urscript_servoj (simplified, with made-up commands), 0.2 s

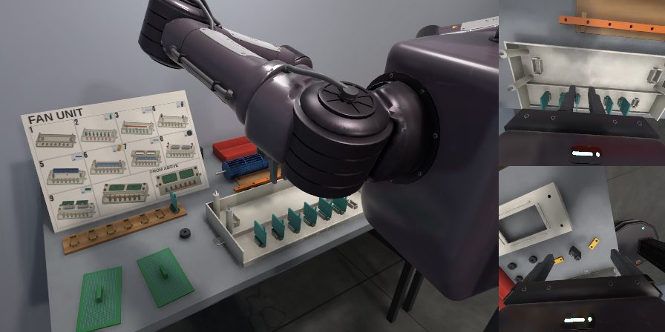R joints 122 53 -133 101 -70 15 -133, 484 -318 130, 0 0 -100, -100 5 0, 110. L joints 108 26 -116 103 -69 12 -4, 460 93 109, -1 0 -100, 17 -98 0, 24. Torso joints 700. Base. Camera -198 417 569, 81 -30 -51, -34 -94 1
right: servoj([2.1233, 0.9226, -2.3227, 1.7598, -1.2203, 0.2599, -2.3270])
right: rq_move(0)
left: servoj([1.8773, 0.4480, -2.0204, 1.7922, -1.2069, 0.2077, -0.0778])
left: rq_move(199)
set_torso([0.700])
set_base([0.000, 0.000, 0.0000])

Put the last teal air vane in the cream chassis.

left: servoj([1.9053, 0.5580, -2.0616, 1.7725, -1.2185, 0.2203, -0.2128])
set_base([0.000, 0.000, 0.0003])
